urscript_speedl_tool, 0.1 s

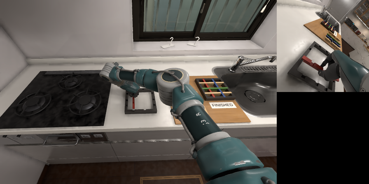R -30 540 470, 3 100 1, 100 -3 3, 1, tips 15 35 125, 16 57 126, 6 44 65, -10 43 57, -22 41 52. Base. Head -2 47. Camera 596, 0 74 68, 100 0 0

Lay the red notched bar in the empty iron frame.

speedl(in_tool([0.001, 0.000, 0.032, 0.00, 0.00, 0.00]), a=5)
rq_move(255)
set_thumb([0.000, 0.000, 0.000])
set_index([0.000, 0.000, 0.000])
set_middle([0.000, 0.000, 0.000])
set_ring([0.000, 0.000, 0.000])
set_little([0.000, 0.000, 0.000])
set_base([0.000, 0.000, 0.00])
set_head([0.00, 0.00])
